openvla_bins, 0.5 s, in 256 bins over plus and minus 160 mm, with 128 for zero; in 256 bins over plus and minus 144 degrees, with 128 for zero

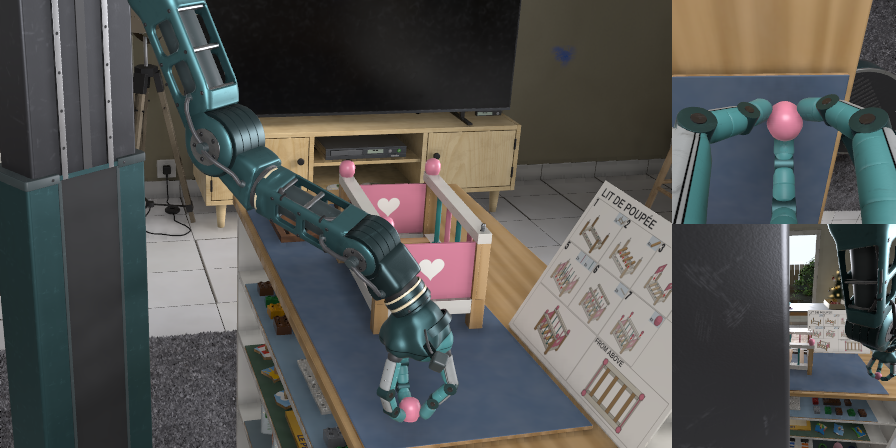R 103 254 1389, -4 93 36, -96 -13 24, 25, tips 0 -20 151, 19 11 151, -18 10 151. Base. Camera 795, 4 -93 -36

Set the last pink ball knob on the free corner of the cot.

149 87 163 129 110 121 17 128 128 128 128 128 128 128 128 128 128 128 128
